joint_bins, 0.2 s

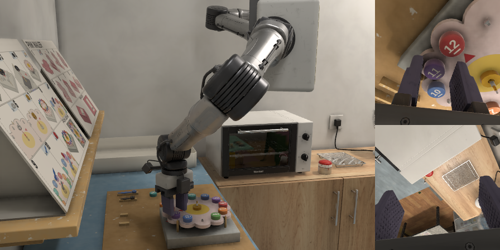R joints 108 31 72 121 72 89 26, 48 -622 488, 0 0 -100, 0 -100 0, 94. L joints 17 78 -65 121 51 -59 18, 273 403 99, 0 0 -100, -54 -84 0, 36. Torso joints 493. Base. Camera -22 1325 542, 26 -94 -21, -96 -27 -1

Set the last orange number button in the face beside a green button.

128 128 128 127 128 128 128 255 139 112 128 131 127 107 100 98 128 128 128 128
